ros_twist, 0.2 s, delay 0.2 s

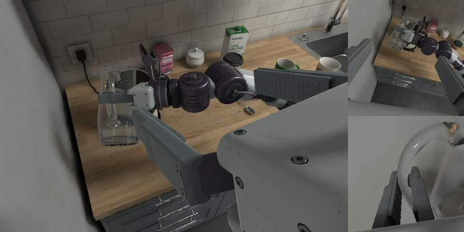R 707 -290 331, 94 31 -16, 18 -83 -53, 15. L 417 -97 610, 64 -57 -51, -66 -75 0, 104. Camera 400 44 747, 22 -63 -75, -93 -36 3

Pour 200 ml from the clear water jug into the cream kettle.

right_twist: {linear: {x: -0.037, y: 0.054, z: -0.066}, angular: {x: -0.61, y: -0.21, z: -0.05}}
right_gripper: {position: 0.001}
left_twist: {linear: {x: 0.000, y: 0.000, z: 0.000}, angular: {x: 0.00, y: 0.00, z: 0.00}}
left_gripper: {position: 0.104}
